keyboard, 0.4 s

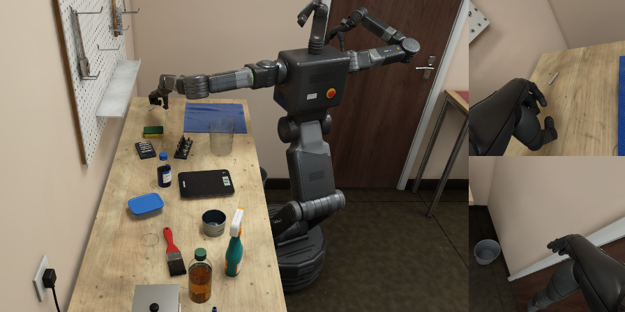R 589 765 2251, 0 100 1, -67 0 74, 96, tips 15 -12 123, 21 106 124, 4 106 125, -13 107 122, -28 104 102. L -312 1012 1904, 6 99 9, 70 2 -71, 10, tips 18 -29 107, 18 -65 108, 7 -43 74, -10 -40 66, -22 -39 60. Base. Camera 1242, 3 56 83, 100 -5 0

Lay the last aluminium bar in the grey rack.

R> w1 L> a56 f25 w62 k3 q7 j2 z5 thumb -1 -1 0 index 0 0 1
